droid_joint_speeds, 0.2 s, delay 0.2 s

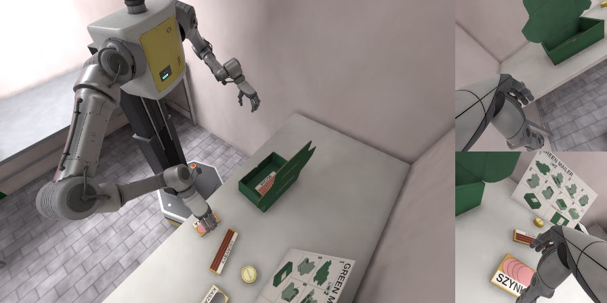R joints 28 71 -96 120 -10 -69 131, 402 -375 874, 1 0 -100, 88 -48 1, 97, tips 9 -6 134, 25 108 136, 7 108 135, -12 108 131. L joints -17 47 -32 139 7 -64 37, 371 273 961, 0 0 -100, -97 26 0, 69, tips 12 -8 134, 25 -93 135, 7 -94 136, -11 -94 131. Torso joints 920. Base. Camera 655 -650 1723, -27 58 -77, 93 37 -5

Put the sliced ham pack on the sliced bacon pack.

[-0.11, -0.13, 0.01, -0.35, -0.15, 0.24, 0.04, 0.06, 0.000, 0.000, 0.000, 0.000, 0.000, 0.000, 0.000, 0.000, 0.000, 0.000, 0.000, 0.000, 0.00, 0.00, 0.00, 0.00, 0.00, 0.00, 0.00, 0.33, 0.000, 0.000, 0.000, 0.000, 0.000, 0.000, 0.000, 0.000, 0.000, 0.000, 0.000, 0.000, 0.000, 0.000, 0.000, 0.00]
